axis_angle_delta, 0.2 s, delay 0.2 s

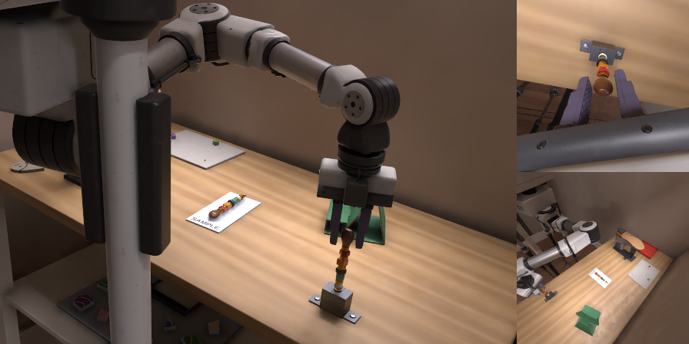R 406 -379 142, 0 -1 -100, 9 -100 1, 29. Base. Camera -351 -400 572, 89 20 -41, 26 -96 9

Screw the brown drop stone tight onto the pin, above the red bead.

position: 0.0 0.0 0.0; rotation: 0.00 0.01 1.00 36.7; gripper: 0.0
base: 0.0 0.0 0.0
